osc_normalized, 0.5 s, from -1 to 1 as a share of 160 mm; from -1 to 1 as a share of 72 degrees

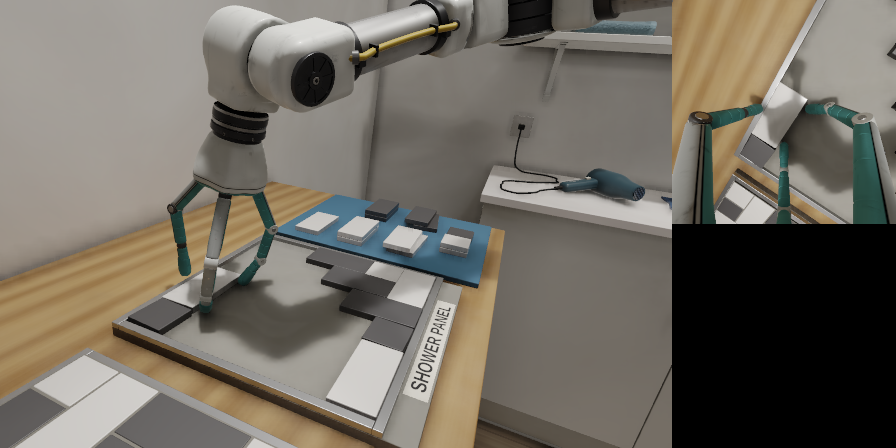R 670 -134 29, 20 -1 -98, -98 4 -20, 74, tips 0 -43 200, 37 22 199, -38 22 200. Base. Camera 373 253 303, 30 -88 -36, -93 -35 8

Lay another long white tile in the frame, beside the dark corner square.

[-0.197, -0.534, 0.158, -0.001, 0.048, -0.005, 0.13, 0.000, 0.000, 0.000, 0.000, 0.000, 0.000, 0.004, -0.004, -0.007, 0.000, 0.000, 0.000]
